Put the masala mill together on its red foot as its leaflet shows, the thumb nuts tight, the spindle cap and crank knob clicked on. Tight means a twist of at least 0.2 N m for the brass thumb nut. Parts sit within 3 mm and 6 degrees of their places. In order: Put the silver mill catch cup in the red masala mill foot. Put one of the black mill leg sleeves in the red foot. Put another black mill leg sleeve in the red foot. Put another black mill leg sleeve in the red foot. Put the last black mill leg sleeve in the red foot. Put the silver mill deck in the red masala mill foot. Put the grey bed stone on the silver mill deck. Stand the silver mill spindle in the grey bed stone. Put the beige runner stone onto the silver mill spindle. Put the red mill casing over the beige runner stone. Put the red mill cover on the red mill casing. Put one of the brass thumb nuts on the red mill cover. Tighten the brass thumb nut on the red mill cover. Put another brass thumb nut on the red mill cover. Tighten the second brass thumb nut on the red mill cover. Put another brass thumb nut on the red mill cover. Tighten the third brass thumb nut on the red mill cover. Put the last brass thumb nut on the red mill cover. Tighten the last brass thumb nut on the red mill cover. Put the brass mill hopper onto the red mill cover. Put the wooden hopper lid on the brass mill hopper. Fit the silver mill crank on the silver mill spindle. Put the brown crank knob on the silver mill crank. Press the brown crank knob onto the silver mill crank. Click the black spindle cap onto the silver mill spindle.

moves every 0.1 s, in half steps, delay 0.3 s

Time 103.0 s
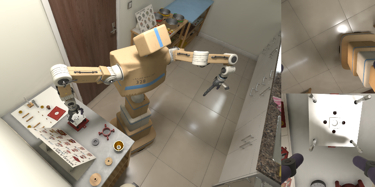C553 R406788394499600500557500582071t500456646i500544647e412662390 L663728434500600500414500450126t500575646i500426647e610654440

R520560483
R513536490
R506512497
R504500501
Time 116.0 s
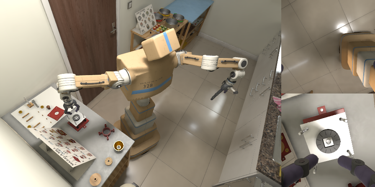C553 R397783403500600500579500561026t500478645i500521646e421667383 L676728426500600500414500449126t500575646i500426647e623654431

R501498504t500499501
R500498506i500502501
hold
hold
hold
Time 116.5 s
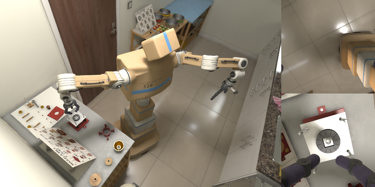C553 R397783403500600500579500561023t500480646i500519646e421667383 L676728426500600500414500449126t500575646i500426647e623654431

B498499500
B493497500
B486494500
B479490500
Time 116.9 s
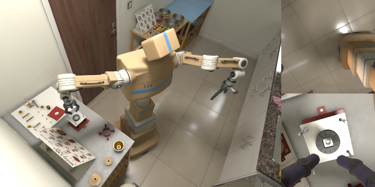C553 R397783404500600500579500561024t500479646i500520646e421667383 L676728426500600500414500449126t500575646i500426647e623654431

R497500506 B472486500
B464483500
B459481500
B454479500
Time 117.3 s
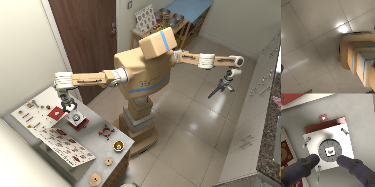C553 R391783408500600500579500561024t500479646i500520646e416668386 L669728431500600500414500449126t500575646i500426647e618654435

B450477500
B447475500
B444473500
B442473500
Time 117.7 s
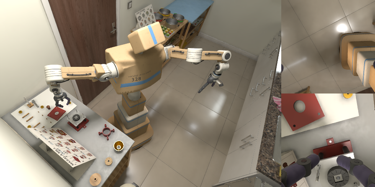C553 R373783420500600500579500561024t500479646i500520646e400668398 L652728443500600500414500449126t500575646i500426647e601654446

B442473500
B443473500
B445474501
B447475501
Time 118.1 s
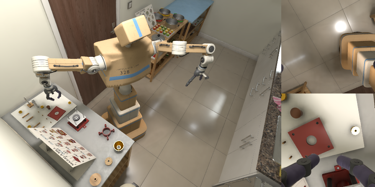C553 R351783435500600500579499561024t500479646i500520646e378668413 L629728458500600500414500449126t500575646i500426647e580654461

B451477500
B456480500
B462482500
B467485500
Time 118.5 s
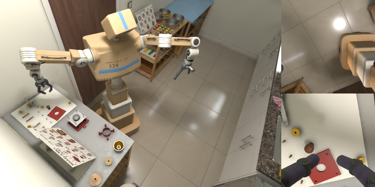C553 R329783450500600500579500561024t500479646i500520646e356667427 L607728473500600500414500449126t500575646i500426647e558654477

B474488500
B481491500
B488494500
hold
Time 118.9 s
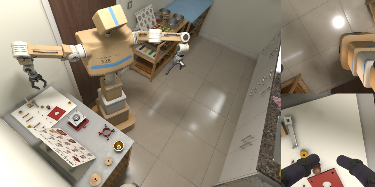C553 R314783460501600500579500561024t500479646i500520646e340667438 L593728484500600500414500449126t500575646i500426647e542654488

hold
hold
hold
hold
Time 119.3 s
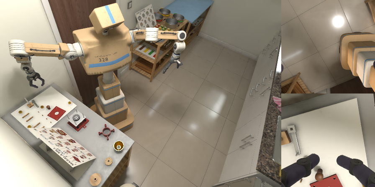C553 R310783463501600500579500561024t500479646i500520646e335667442 L589728486500600500414500449126t500575646i500426647e537654491

hold
hold
hold
hold
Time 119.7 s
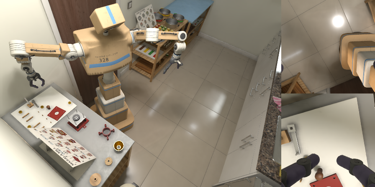C553 R310783463500600500579500561024t500479646i500520646e335668442 L589728486500600500414500449126t500575646i500426647e537654491

hold
R480500486500492500500
R461502466500484500500
R441504448500474500500
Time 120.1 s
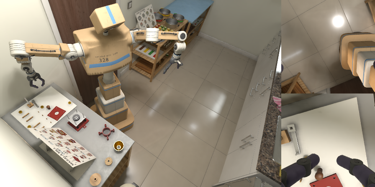C553 R311783463500600500579500561024t500479646i500520646e335667442 L589728486500600500414500449126t500575646i500426647e537654491

R429506435499466501500
R424506431499464501500
R429506435499466501500
R443506447499472501500
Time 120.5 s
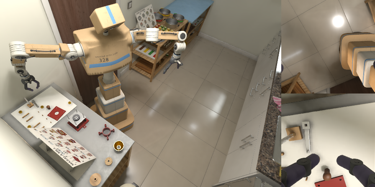C553 R300784453501600501569499573024t500479646i500520646e334670441 L589728486500600500414500449126t500575646i500426647e537654491

R461504463499482501500
R479502481
hold
hold
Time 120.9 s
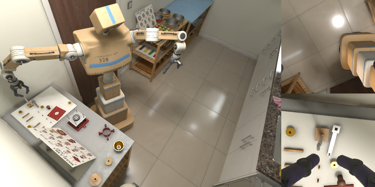C553 R286786440501600501550499586024t500479646i500520646e331678441 L589728486500600500414500449126t500575646i500426647e537654491

R499496504499500501500
hold
hold
hold
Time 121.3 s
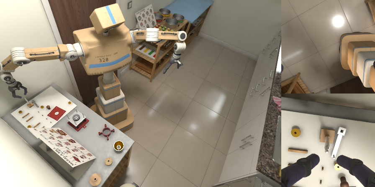C553 R285787438500600500549500587024t500479646i500520646e330681442 L589728486500600500414500449126t500575646i500426647e537654491

hold
R501496501
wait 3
R500508503500508500500
R500522500500516500500
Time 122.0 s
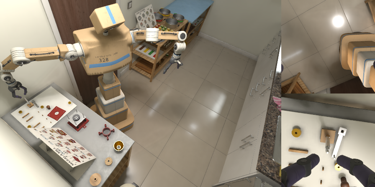C553 R285787438500600500549500587024t500479646i500520646e330681442 L589728486500600500414500449126t500575646i500426647e537654491

R500540500499514501500
R501556501
R500566503
R500568503
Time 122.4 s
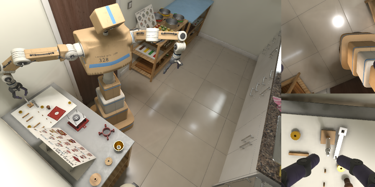C553 R284790438500600500555500584024t500479646i500520646e330683442 L589728486500600500414500449126t500575646i500426647e537654491

R500568503
R500562503
R501552504e500562517
R500536506
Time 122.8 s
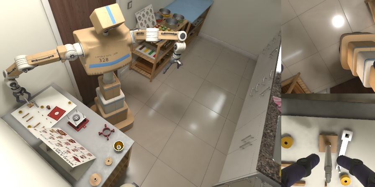C553 R284805438500600500556500583024t500479646i500520646e329697443 L589728486500600500414500449126t500575646i500426647e537654491

R499516504
hold
hold
R501496501500500500500
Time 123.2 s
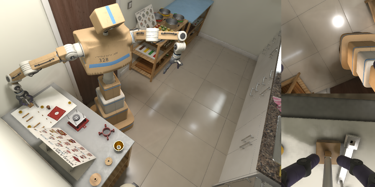C553 R284816438500600500556500583024t500479646i500520646e329710446 L589728486500600500414500449126t500575646i500426647e537654491

hold
hold
Rt500506500i500495500
hold
Rt500506500i500495500
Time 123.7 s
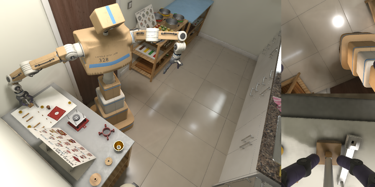C553 R284816438500600500556500583024t500479646i500520646e329711446 L589728486500600500414500449126t500575646i500426647e537654491

Rt500506500i500495500
Rt500506500i500495500
Rt500506500i500495500
Rt500502499i500499499
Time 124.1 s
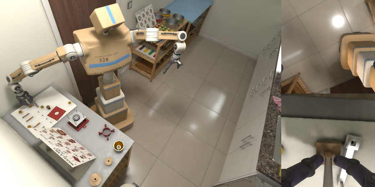C553 R284816438500600500556500583013t500486646i500515646e329711446 L589728486500600500414500449126t500575646i500426647e537654491

Rt500504497i500494497
Rt500507496i500489495
Rt500509496i500486494
Ri500487495
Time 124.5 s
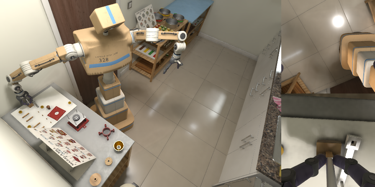C553 R284816438500600500556500583007t500490647i500513647e329711446 L589728486500600500414500449126t500575646i500426647e537654491

hold
hold
R500478503
R503456503
R513434507
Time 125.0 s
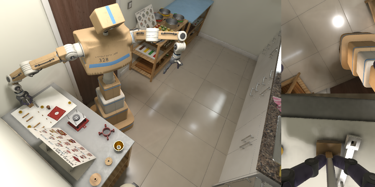C553 R284816438500600500556500583005t500490646i500512646e329711446 L589728486500600500414500449126t500575646i500426647e537654491

R525422514
R538414522
R546416525
R542430520
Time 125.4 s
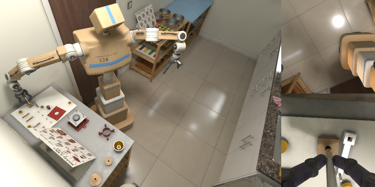C553 R285808438499600500556501583005t500490646i500512646e329700443 L589728486500600500414500449126t500575646i500426647e537654491

R531450515
R517472509
hold
hold
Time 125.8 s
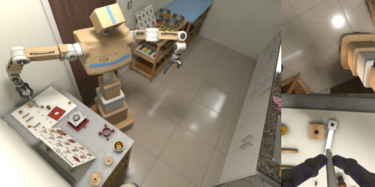C553 R294792443499600500556501583005t500490646i500512646e332678441 L589728486500600500414500449126t500575646i500426647e537654491

R500496503
hold
hold
B501500500
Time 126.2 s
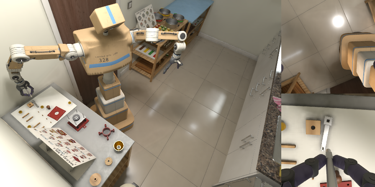C553 R296789443500600500556500583005t500490646i500512646e333675440 L589728486500600500414500449126t500575646i500426647e537654491

B504502500
B509504500
B514506500
B518509500
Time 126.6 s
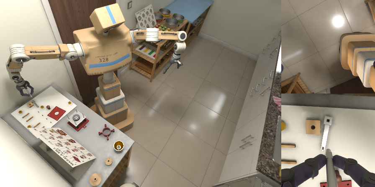C553 R296789443500600500556500583005t500490646i500512646e333675440 L589728486500600500414500449126t500575646i500426647e537654491

B523511500
B527512500
B530514500
B535516500
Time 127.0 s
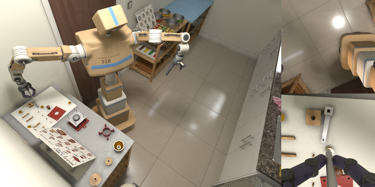C553 R302789439500600500556500583005t500491646i500512646e338674437 L596728481500600500414500449126t500575646i500426647e543654487

B538517500
B541519500
B543520500
B545521500
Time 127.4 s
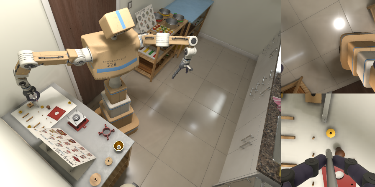C553 R315789430500600500556500583005t500490646i500512646e350674428 L608728473500600500414500449126t500575646i500426647e554654479

B547521500
B549522500
B549523500
B549523500
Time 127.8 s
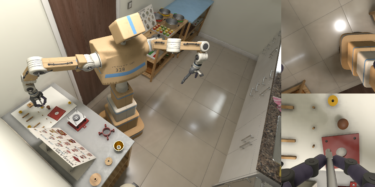C553 R332788418500600500556500583005t500491646i500512646e367674417 L626728460500600500414500449126t500575646i500426647e571654467

B550523500
B548522500
B547522500
B544520500
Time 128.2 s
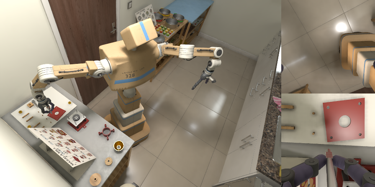C553 R352788404500600500556500583005t500491646i500512646e387675403 L646728447500600500414500449126t500575646i500426647e591654453

B544520500
B540519500
B538518500
B535516501
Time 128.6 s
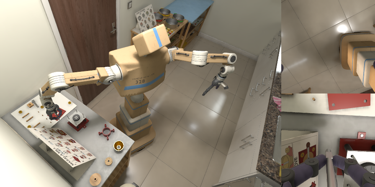C553 R370788392500600500556500583005t500490646i500512646e405675390 L664728434500600500414500449126t500575646i500426647e609654440

B530513501
B526512500
B522510500
B518508500
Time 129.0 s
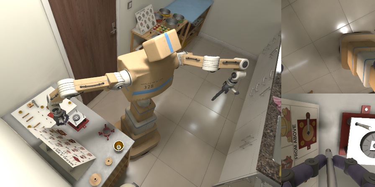C553 R385788381500600500556500583005t500490646i500512646e420675379 L679728424500600500414500449126t500575646i500426647e624654430

B513506500
B508504500
B504502500
hold
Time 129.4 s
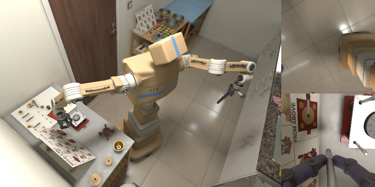C553 R393789375500600500556500583005t500490646i500512646e429675373 L686728418500600500414500449126t500575646i500426647e633654424

hold
hold
hold
R504484521
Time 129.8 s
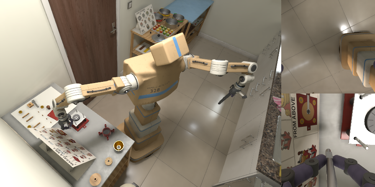C553 R394789375500600500556500583005t500490646i500512646e431675372 L688728418500600500414500449126t500575646i500426647e635654422

R505474542501502499500
R505466559
R505464571501502499500
R505478565503504500500
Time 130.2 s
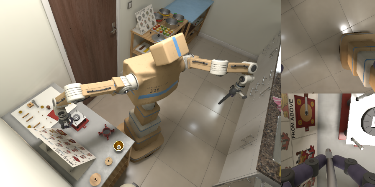C553 R395787377500600500556500583005t500490646i500512646e432674372 L688728417500600500414500449126t500575646i500426647e636654423

R506496558
R506522558503502497500
R505540559503502497500
R504546550504502499500
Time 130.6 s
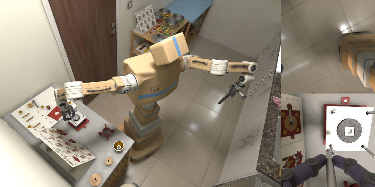C553 R396782391500600502558499581005t500490646i500512646e432671374 L688728418500600500414500449126t500575646i500426647e635654423

R504542535503502500500e490560496
R503526520e496548493
R501510510
R501500504
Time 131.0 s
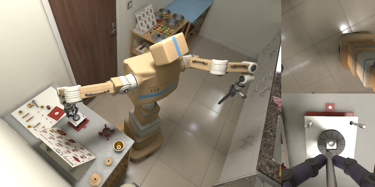C553 R397791402502600504559496581005t500490646i500512646e428681375 L688728418500600500414500449126t500575646i500426647e635654423

hold
R500498503
hold
hold
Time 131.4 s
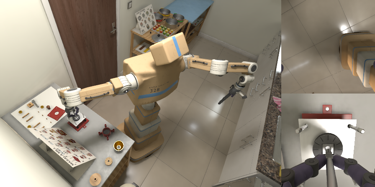C553 R397793403502600504559496580005t500490646i500512646e427687374 L688728418500600500414500449126t500575646i500426647e636654422

R500500503
R500504503500498500500
R500506503
R500506503
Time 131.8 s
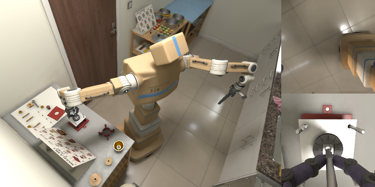C553 R397794403502600504559496580005t500490646i500512646e427687374 L688728418500600500414500449126t500575646i500426647e635654422

R500508503e501520496
R500508503t500507497i500487494e501518496
R501508504
R500508503
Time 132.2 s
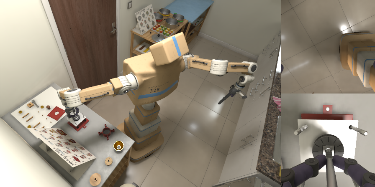C553 R397796403502600504559496581005t500490646i500512646e427689374 L688728418500600500414500449126t500575646i500426647e635654422

R500508503
R500508503
hold
hold
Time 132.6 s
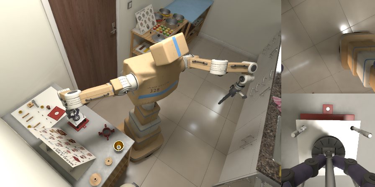C553 R397798403502600504559495581005t500490646i500512646e427692374 L688728418500600500414500449126t500575646i500426647e635654423

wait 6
Rt500505498i500492497
Rt500501499i500498499
Rt500498500i500501500
Rt500497500i500503500
Rt500492500i500507500
Rt500491500i500509500
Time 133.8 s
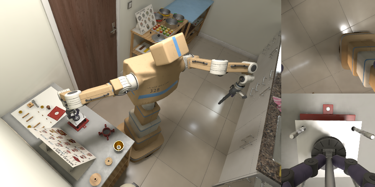C553 R397799403502600504559496581007t500489646i500512646e427693374 L688728418500600500414500449126t500575646i500426647e635654423

Rt500494500i500505501
hold
hold
hold
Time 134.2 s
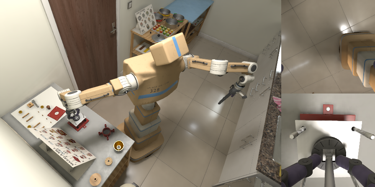C553 R396799403502600504559496581022t500481646i500520646e427693374 L688728418500600500414500449126t500575646i500426647e635654423

R501472501t500497500i500502500
R501444501t500485500i500514500
R501418504t500477500i500522500e513452485
R501402504
R503402500
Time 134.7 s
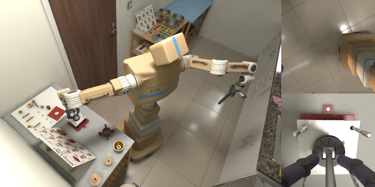C553 R396795403501600504559496581027t500478646i500521647e427691374 L688728418500600500414500449126t500575646i500426647e635654423

R506418497t500497500
R511446492
R520480480i500501500
R530512468
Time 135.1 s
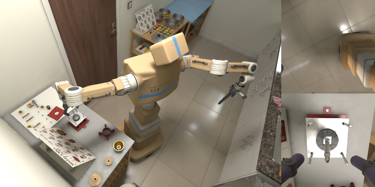C553 R397776403501600504559496581068t500457646i500541647e431679370 L688728418500600500414500449126t500575646i500426647e635654422

R542538457
R552556450
R556564446
R556566443
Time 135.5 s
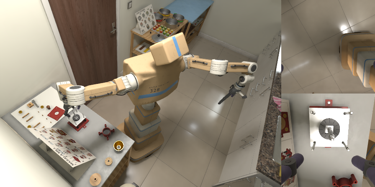C553 R402775397501600504559496581070t500456646i500542647e435673367 L688728418500600500414500449126t500575646i500426647e635654422

R553562446
R543550455
R529534469
R519518485
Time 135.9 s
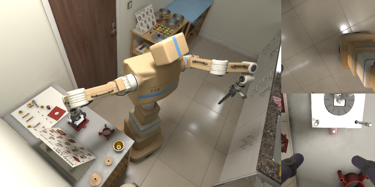C553 R414789384502600504559496581070t500456646i500542647e438673363 L688728418500600500414500449126t500575646i500426647e635654422

hold
hold
hold
B501500501
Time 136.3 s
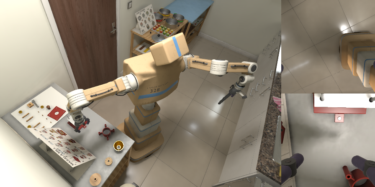C553 R420796378502600504559495581070t500456646i500542647e438675363 L688728418500600500414500449126t500575646i500426647e635654422

B506501509
B516503522
B526505535
R506496497 B531506542
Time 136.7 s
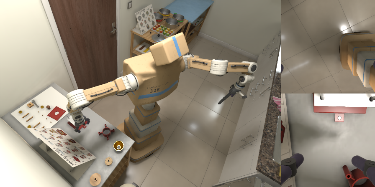C553 R420796378502600504558496581070t500456646i500542647e438675362 L688728418500600500414500449126t500575646i500426647e635654422

B531506543
B526505536
B518503525
hold
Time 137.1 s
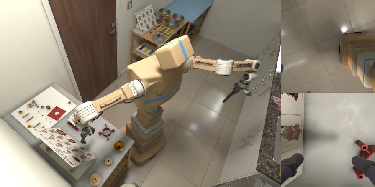C553 R437796355501600505549496587070t500456646i500542647e454675344 L699728424500600500420500440126t500575646i500426647e645654423

hold
hold
hold
hold
